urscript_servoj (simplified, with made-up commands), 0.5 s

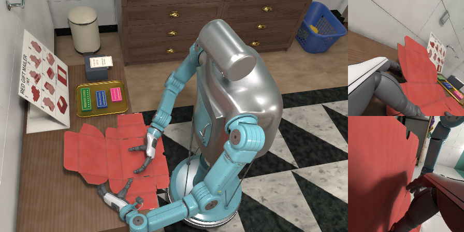R joints 27 18 -61 112 0 -40 -41, 450 65 13, 84 12 -53, -11 99 6, 96, tips 14 -15 122, 21 103 124, 4 106 125. L joints 29 14 7 71 87 -77 -2, 539 166 46, -21 -95 -25, -98 21 2, 96, tips 15 12 123, 21 -110 122, 4 -106 126. Torso joints 261. Base. Camera 534 763 1234, -20 -59 -78, -97 22 8
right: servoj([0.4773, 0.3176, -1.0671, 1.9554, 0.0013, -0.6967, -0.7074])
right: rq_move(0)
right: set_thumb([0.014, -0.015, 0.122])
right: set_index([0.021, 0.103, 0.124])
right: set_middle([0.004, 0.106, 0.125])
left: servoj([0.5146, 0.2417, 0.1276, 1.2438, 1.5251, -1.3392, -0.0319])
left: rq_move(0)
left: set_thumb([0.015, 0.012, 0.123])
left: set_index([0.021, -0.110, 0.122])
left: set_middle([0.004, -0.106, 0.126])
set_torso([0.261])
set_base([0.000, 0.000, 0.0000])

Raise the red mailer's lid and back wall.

right: servoj([0.4727, 0.3175, -1.0685, 1.9404, 0.0029, -0.7009, -0.7040])
right: rq_move(20)
right: set_thumb([0.027, -0.007, 0.125])
right: set_index([0.025, 0.090, 0.128])
right: set_middle([0.004, 0.106, 0.126])
left: servoj([0.4416, 0.2612, 0.1251, 1.3380, 1.6359, -1.5051, 0.0758])
left: set_index([0.022, -0.097, 0.126])
set_base([0.000, 0.000, -0.0001])
